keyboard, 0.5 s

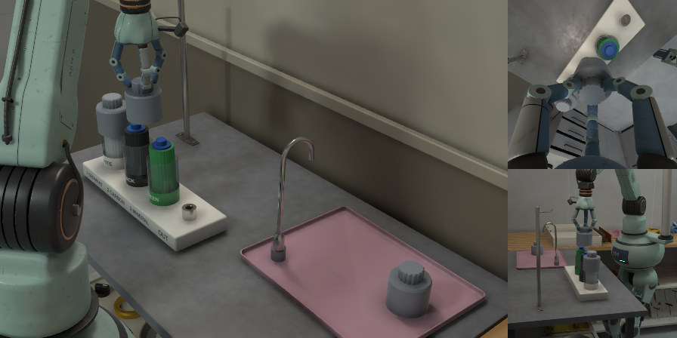R -225 537 1328, 1 100 1, -65 1 -76, 38, tips 0 -27 146, 23 13 146, -23 14 146. Base. Camera 1647, 0 49 87, 100 0 0

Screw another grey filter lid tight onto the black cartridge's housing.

> a28 f15 w25 k1 q9 x15
